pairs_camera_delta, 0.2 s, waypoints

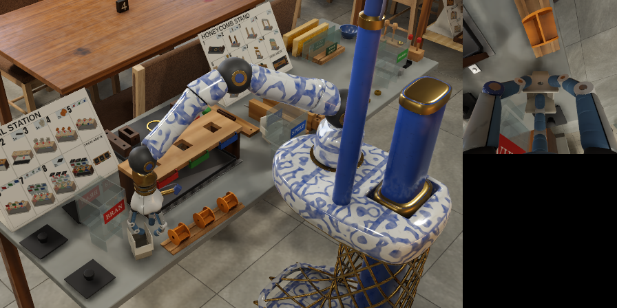R -233 211 1745, -1 78 62, -9 62 -78, 32, tips 0 -24 146, 21 12 147, -21 12 147. Base. Camera 1342, 1 -79 -62

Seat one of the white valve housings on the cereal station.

position x=+0 y=+7 z=+5 rotation rx=-0.1 ry=-0.2 rz=+0.2 grip=-1 thumb thumb_x=+0 thumb_y=+1 thumb_z=+0 index index_x=-1 index_y=+0 index_z=+0 middle middle_x=+0 middle_y=+0 middle_z=+0 | base forward=+0 left=+0 turn_left=+0.0
